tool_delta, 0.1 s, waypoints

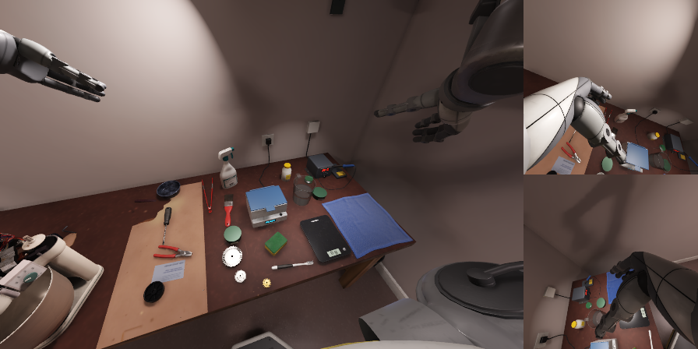R 325 174 386, -24 60 76, 93 37 0, 104, tips 9 -10 133, 25 112 135, 7 111 135, -11 113 131. L -368 113 424, 68 63 38, 65 -28 -71, 104, tips 9 10 133, 25 -112 135, 7 -113 135, -11 -113 131. Camera 817, 0 67 74, 100 0 0

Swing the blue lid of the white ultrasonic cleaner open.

R500500501500500500476i494500500m499443473r499449488 L500500500
